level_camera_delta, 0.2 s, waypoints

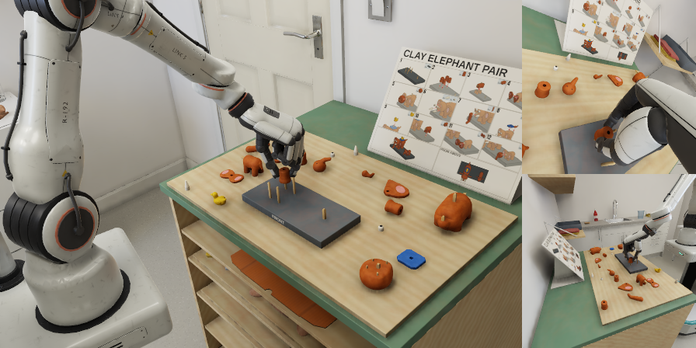R -13 641 1063, 0 100 -4, 100 -1 -9, 8, tips 24 46 176, 22 85 178, 9 64 89, -14 61 80, -31 59 72. Base. Camera 730, -6 52 85, 99 11 0

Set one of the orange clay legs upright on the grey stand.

R500506500500500500492t502531488i505470488m500500500r500500500l501500500
